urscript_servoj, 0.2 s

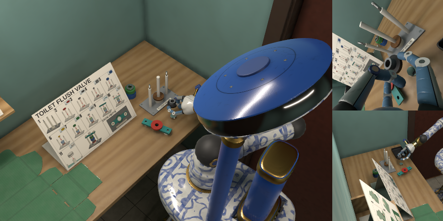R joints 128 91 64 136 14 -15 60, 412 -265 109, 91 -3 -42, -42 0 -91, 48, tips 0 28 102, 29 17 148, -29 16 148. Torso joints 582. Base. Camera -244 680 1472, 37 -50 -78, -80 -59 0
servoj([2.2352, 1.5871, 1.1141, 2.3801, 0.2370, -0.2584, 1.0537])
rq_move(169)
set_thumb([0.000, 0.028, 0.102])
set_index([0.029, 0.017, 0.148])
set_middle([-0.029, 0.016, 0.148])
set_torso([0.582])
set_base([0.000, 0.000, 0.0000])

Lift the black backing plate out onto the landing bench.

servoj([2.2560, 1.6408, 1.0407, 2.3405, 0.1892, -0.2139, 1.0142])
rq_move(197)
set_thumb([0.000, 0.029, 0.102])
set_index([0.016, 0.015, 0.145])
set_middle([-0.016, 0.014, 0.145])
